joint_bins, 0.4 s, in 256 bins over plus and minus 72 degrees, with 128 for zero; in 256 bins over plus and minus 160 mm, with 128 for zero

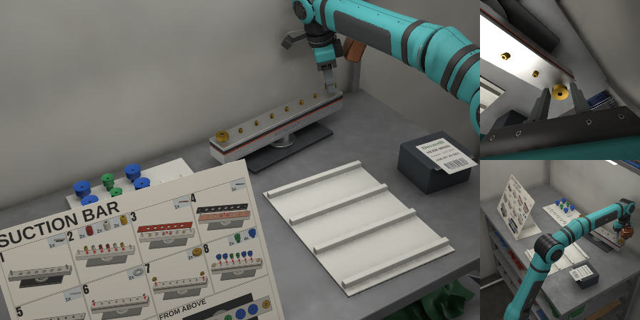R joints 7 24 68 -10 95 123, 860 -138 108, -14 -16 -98, 76 -65 0, 38. Base. Camera -31 877 849, 63 -50 -59, -65 -76 -4

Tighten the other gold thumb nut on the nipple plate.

127 122 138 125 110 61 88 128 128 128
